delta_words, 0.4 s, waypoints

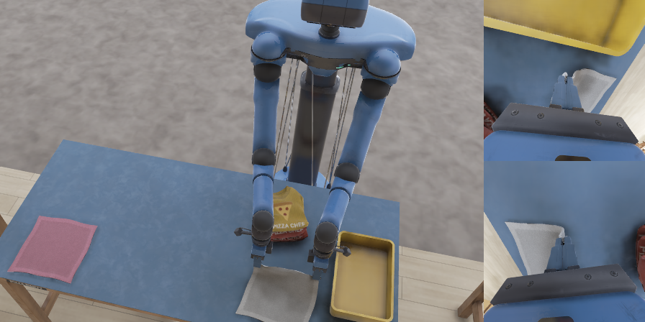R 82 1619 849, -5 97 -22, 19 23 95, 4. L 300 1609 795, -5 97 -24, -18 -24 -95, 3. Base. Camera 1691, 1 77 64, 100 -1 0

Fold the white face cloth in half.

R up 44 tipaway 0 close 1 L up 44 away 1 tipaway 0 close 2 B500500500
